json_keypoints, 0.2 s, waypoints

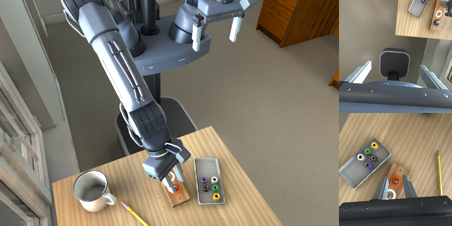R 673 -200 56, 36 19 -91, 47 -88 0, 32. L 446 19 316, 0 0 -100, 0 -100 0, 110. Camera 956 -359 701, -61 29 -74, 41 91 2
{"right": {"points": [629.8, -223.0, 165.6, 660.7, -177.0, 56.1, 685.2, -222.7, 56.0]}, "left": {"points": [445.7, 18.4, 436.5, 445.6, -46.4, 316.3, 445.6, 83.6, 316.6]}}

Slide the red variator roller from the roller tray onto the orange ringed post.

{"right": {"points": [616.8, -227.9, 245.7, 638.7, -165.1, 136.2, 680.7, -244.6, 135.9]}, "left": {"points": [445.3, 18.4, 436.6, 445.3, -46.5, 316.5, 445.3, 83.5, 316.7]}}
